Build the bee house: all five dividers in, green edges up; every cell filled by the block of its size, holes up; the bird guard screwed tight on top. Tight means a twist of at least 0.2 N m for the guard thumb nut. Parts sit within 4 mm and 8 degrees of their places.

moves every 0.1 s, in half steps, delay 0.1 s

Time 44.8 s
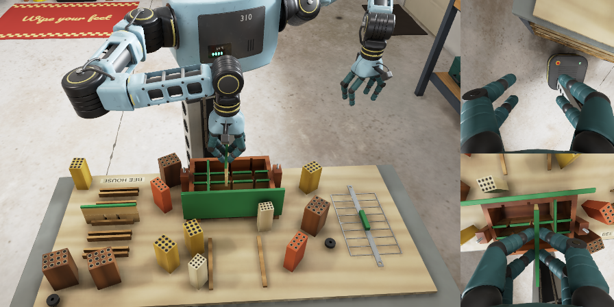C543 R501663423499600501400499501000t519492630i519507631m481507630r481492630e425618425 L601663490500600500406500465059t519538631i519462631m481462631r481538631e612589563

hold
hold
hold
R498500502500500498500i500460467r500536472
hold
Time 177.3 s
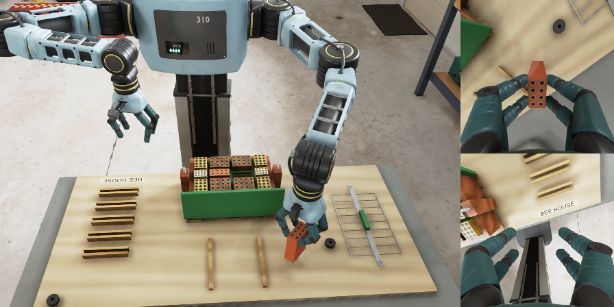C543 R439662446500600500403501526059t519462631i519538631m481537631r481463631e365603469 L539675375500600500575500434020t519518630i519482630m481482630r481518630e565613448

L454386583508548500500t500488496m500519492e530448518
L440410604510552500500
L429440623510556500500
L422466630511558502500
L419488635510556500500
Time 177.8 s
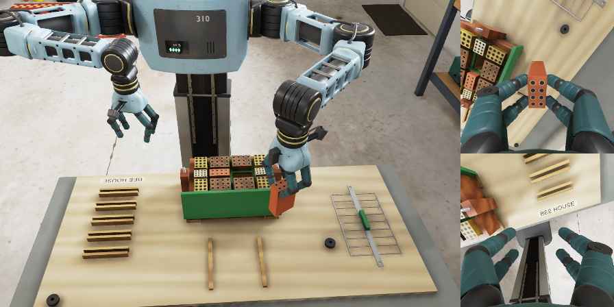C543 R439662446501600500403501526059t519462631i519538631m481537631r481463631e365603469 L529653392500600504548504412020t519518630i519482630m481482630r481518630e573603453

L420502637512552500500t500489496i500519492m500518493r500482493
L422514630510546498500
L430526618510540500500
L450540586508528500500
L470548553506518501500
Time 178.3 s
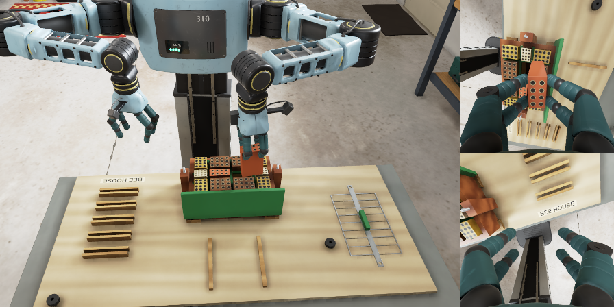C543 R439662446501600500403501526059t519462631i519538631m481537631r481463631e365603469 L513653420504599509513508401020t519518630i519482630m481482630r481518630e576603455

L487536525
hold
L499504504
hold
hold
